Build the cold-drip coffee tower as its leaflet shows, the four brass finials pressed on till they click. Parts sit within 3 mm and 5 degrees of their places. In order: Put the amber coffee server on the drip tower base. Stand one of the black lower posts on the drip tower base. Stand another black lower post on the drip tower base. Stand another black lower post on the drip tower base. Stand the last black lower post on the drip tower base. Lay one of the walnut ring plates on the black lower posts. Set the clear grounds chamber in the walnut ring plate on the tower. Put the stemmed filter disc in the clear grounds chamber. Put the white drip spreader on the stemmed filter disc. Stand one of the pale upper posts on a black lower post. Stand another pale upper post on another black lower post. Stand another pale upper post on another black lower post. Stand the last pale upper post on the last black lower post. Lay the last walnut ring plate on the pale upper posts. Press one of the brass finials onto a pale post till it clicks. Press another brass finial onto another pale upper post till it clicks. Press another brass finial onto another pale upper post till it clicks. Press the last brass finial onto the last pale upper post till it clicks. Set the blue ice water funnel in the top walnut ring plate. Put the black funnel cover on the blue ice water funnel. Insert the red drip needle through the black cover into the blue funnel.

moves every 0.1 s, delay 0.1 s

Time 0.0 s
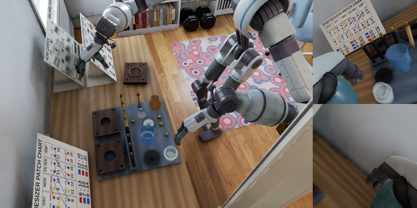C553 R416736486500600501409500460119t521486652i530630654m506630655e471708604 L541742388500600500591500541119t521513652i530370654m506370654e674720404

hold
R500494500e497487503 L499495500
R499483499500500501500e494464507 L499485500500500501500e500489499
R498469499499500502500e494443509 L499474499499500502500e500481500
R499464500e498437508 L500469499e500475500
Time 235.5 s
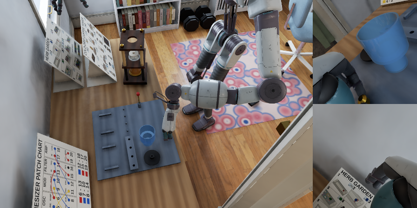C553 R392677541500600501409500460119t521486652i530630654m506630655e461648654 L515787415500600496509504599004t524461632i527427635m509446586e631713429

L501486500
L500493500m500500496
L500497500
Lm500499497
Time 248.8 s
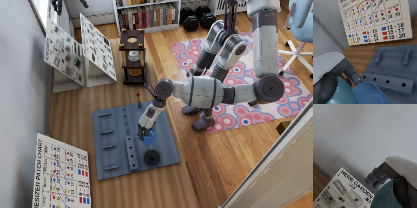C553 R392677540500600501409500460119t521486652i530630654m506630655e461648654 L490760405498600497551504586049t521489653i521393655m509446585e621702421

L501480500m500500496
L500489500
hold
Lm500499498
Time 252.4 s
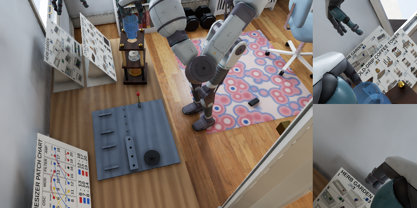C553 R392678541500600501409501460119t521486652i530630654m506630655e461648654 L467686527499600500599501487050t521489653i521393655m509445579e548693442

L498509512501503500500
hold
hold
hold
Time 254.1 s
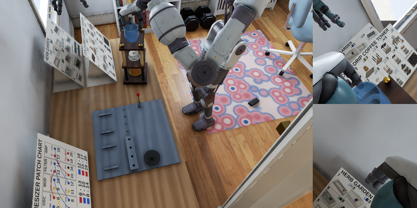C553 R392677541500600501409500460119t521486652i530630654m506630655e461648654 L466703530499600502599501484050t521489653i521393655m509445579e555702443

L501512500
L500507500
hold
hold
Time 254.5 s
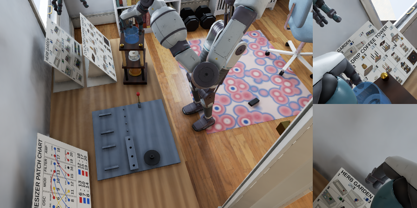C553 R392677541500600501409500460119t521486652i530630654m506630655e461648654 L466707530498600502599502484050t521489653i521393655m509445579e556703443

hold
Lt501491500i501509500
L500500500t501500500i500501500
L500499500t500501500i500499500
hold
Lt500501500i500499500
hold
Lt500505500i500495500m500500501
Lt500507500i500493500m500501506
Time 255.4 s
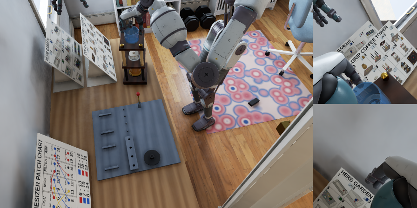C553 R392677541500600501409500460119t521486652i530630654m506630655e461648654 L466707530498600502599502484054t521492653i521391654m509445579e556703443

Lt500506500i500495500m500500507
Lt500502500i501500500m500500508
Lt500502500i501500500m500500507
Lm500500506
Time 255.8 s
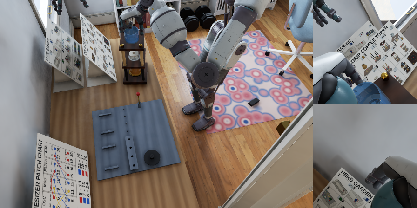C553 R392677541500600501409500460119t521486652i530630654m506630655e461648654 L466707530498600502599502484062t521498653i521386655m509445588e556703443

hold
hold
L500487500t500498500i499502500m500500501
L500475500t500495500i499506500
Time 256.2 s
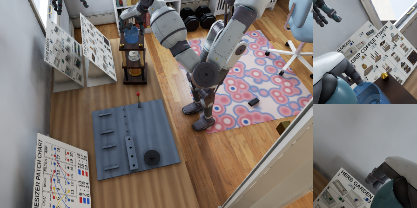C553 R392677541500600501409500460119t521486652i530630654m506630655e461649654 L466707530498600502599502484064t521500653i522385655m509445592e556703443

L501470497t500491500i499509500
L502478492500498499500t500490500i500511497
L504486481500495500500t500490495i501511491
L506493470500492500500t502489488i503510486
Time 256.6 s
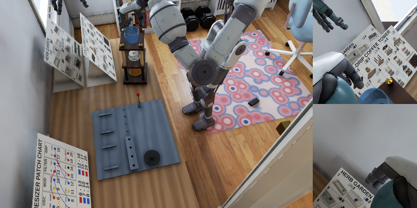C553 R392678541500600501409500460119t521486652i530630654m506630655e461648654 L466696528498600502599502486048t521490653i521397653m509446593e553698441

L510503457500489500500t502490484i503509484
L511511449500487500500t502494487i503508489e538499475
L512518445500486500500t501494491i502509495
L511521446499486500500t500494495i500503499
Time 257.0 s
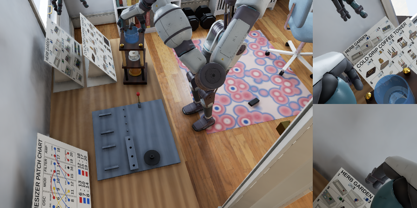C553 R392677541500600501409500460119t521486652i530630654m506630655e461648654 L470698511498600502600502501030t524478637i525410635m509446593e567698432

L512524447499486500500t500496497i500504500
L511524448499486500500t500498499
L510525449500486500500
L510526449499487500500t500496500
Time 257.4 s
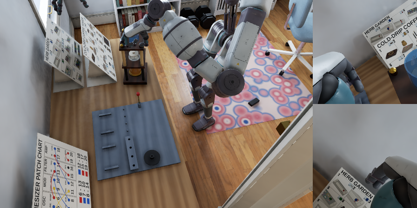C553 R392677541500600501409500460119t521486652i530630654m506630655e461648654 L474708489498600501598502520022t524473633i525415635m509446593e585700425

L511527449499487500500t500499500i500502500
L511528449499487500500t501496499i501504499m500500497e539497488
L510529450500487500500t500498500i500499500m499500500e537496490
L510529450499487500500i500498500m500500501e534497492
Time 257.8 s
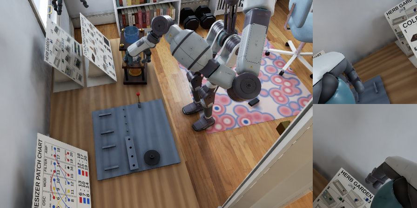C553 R392677541500600501409500460119t521486652i530630654m506630655e461649654 L478719468498600500593502538018t524470633i526418635m509446591e601699420

L510529451499487501500e532498495
L510530450499487501500
L510530450499487500500
L510530451499487500500
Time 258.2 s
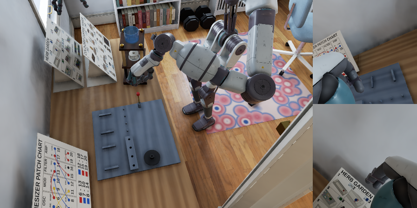C553 R392677541500600501409500460119t521486652i530630654m506630655e461648654 L482731448497600499584503554018t524469633i526415635m509446593e613699419

L510531451499487500500
L510531452499487500500
L509531451499487501500e516499500
L510532452499487501500e513499500
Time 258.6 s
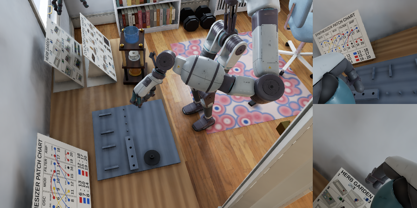C553 R392677541500600501409500460119t521486652i530630654m506630655e461648654 L486743428498600499573502568018t524469633i526415635m509446593e620699418

L510533452499487500500
L510534453499488500500
L509533452499488500500
L509532452499487501500
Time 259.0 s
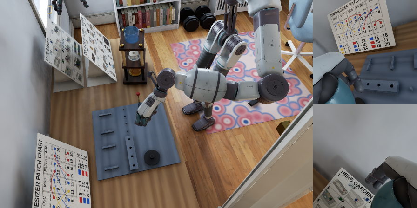C553 R392677541500600501409500460119t521486652i530630654m506630655e461648654 L490756409498600498561503580018t524469633i526415635m509446593e623700419

L509533453499487501500
L509534455499488500500e497507504
L508531459499489500500
L506525465499491500500
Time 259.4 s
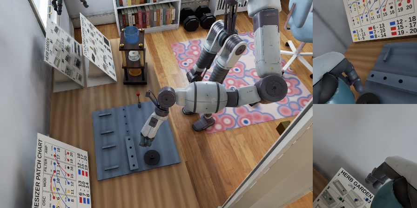C553 R392677541500600501409500460119t521486652i530630654m506630655e461648654 L494770390499600498546503589018t524469633i526415635m509446593e622703421

L505520475499493500500
L503513484499495501500
L501506492
hold
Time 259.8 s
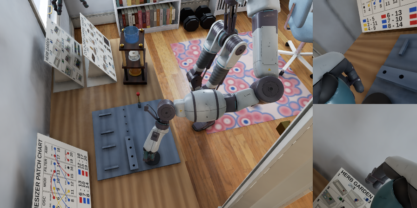C553 R392677541500600501409500460119t521486652i530630654m506630655e461648654 L496777380499600497538503593018t524469633i526415635m509446593e621705422

L499500500
hold
hold
L500507500
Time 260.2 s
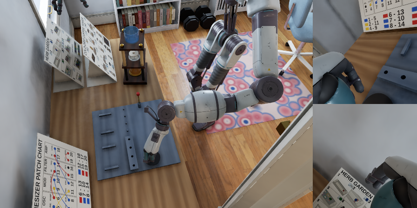C553 R392677541500600501409500460119t521486652i530630654m506630655e461648654 L496777380499600497538504593018t524469633i526415635m509446593e621705422

L501515500499500499500
L501520501
L500519501500500500500
L500518500
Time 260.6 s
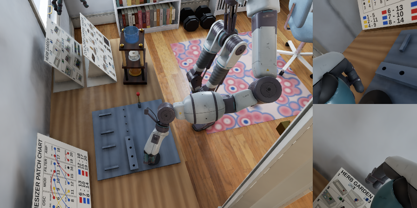C553 R392678541500600501409500460119t521486652i530630654m506630655e461648654 L496783380499600496538504593018t524469633i526415635m509446593e620708424

L501518500t500498500i500501500
L500513500t500495500i500505500
L500509500e498500500
L500504500i501505500e499498499
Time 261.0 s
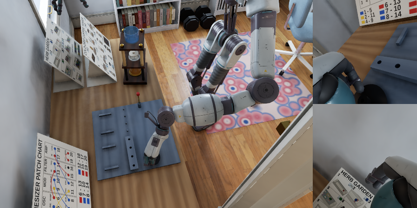C553 R392677541500600501409500460119t521486652i530630654m506630655e461648654 L496789380499600496538504593014t524466633i526418635m509446593e619710426

Li501505500
Lt500504500
Li500504500
Li500504500
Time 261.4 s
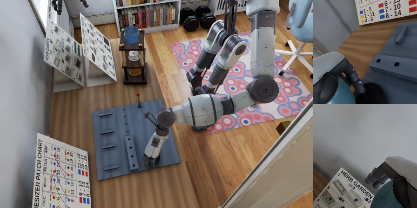C553 R392677541500600501409500460119t521486652i530630654m506630655e461648654 L496790380499600496538504593011t524465633i527423635m509446593e619710425

Li500504500
Li501504500
L500500500t500498499i500501499m500500499
L500497500t501493498i501504497m500500496
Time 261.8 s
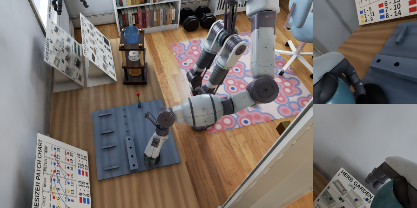C553 R392677541500600501409500460119t521486652i530630654m506630655e461648654 L496790380499600496538504593011t524468633i527427635m509446593e619710425

L500493500t501488497i501508496
L500484500i502509496m500500496
L500478500t501491497i502510496m500500496
L500477499t501490497i502511496m500500496
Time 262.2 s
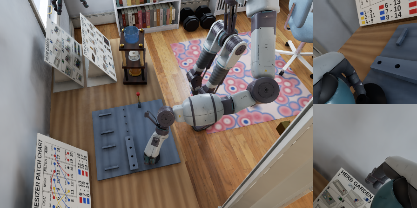C553 R392677541500600501409500460119t521486652i530630654m506630655e461648654 L496786380499600496538504593006t524463632i527428635m509445589e620708424

L500483500i502511495m500500496
L500491500m500500496
hold
Lt501490496i501511494m500500496
